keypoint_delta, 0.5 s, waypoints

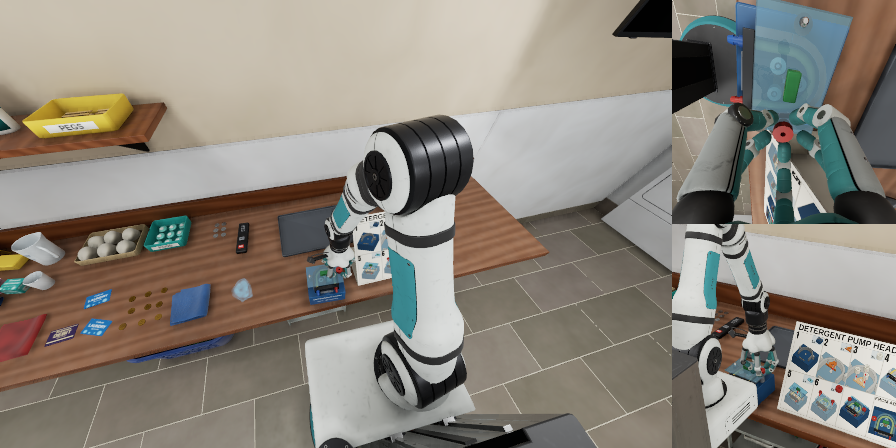R 11 758 421, 1 100 0, 56 0 83, 33, tips 0 -25 146, 23 -8 147, 15 20 146, -14 20 146, -23 -8 147. Base. Camera 881, 0 76 65, 100 0 0

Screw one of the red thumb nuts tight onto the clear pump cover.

R500500499554500493445500510t500500500i500500500m500500500r500500500l500500500 B500500500
